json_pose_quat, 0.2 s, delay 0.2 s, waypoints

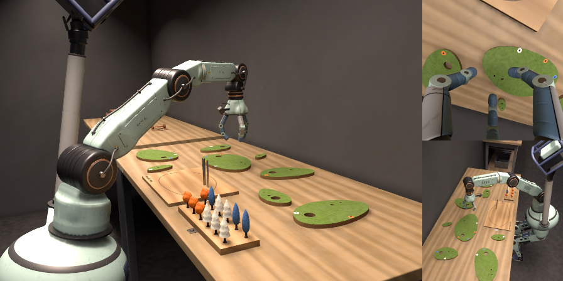R 542 315 126, 0 0 -100, 6 100 0, 64, tips 0 -40 147, 35 20 146, -35 20 146. Base. Camera -61 -1034 397, 34 92 -19, 94 -35 -4
{"arm": {"position": [0.542, 0.315, 0.126], "rotation": [0.002, -0.030, -1.000, 0.002], "gripper": 0.064, "thumb": [0.000, -0.040, 0.147], "index": [0.035, 0.020, 0.146], "middle": [-0.035, 0.020, 0.146]}, "base": [0.000, 0.000, 0.000]}

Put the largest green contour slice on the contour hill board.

{"arm": {"position": [0.542, 0.314, 0.125], "gripper": 0.065, "thumb": [0.000, -0.041, 0.147], "index": [0.035, 0.020, 0.147], "middle": [-0.035, 0.020, 0.147]}, "base": [0.009, 0.066, 0.014]}
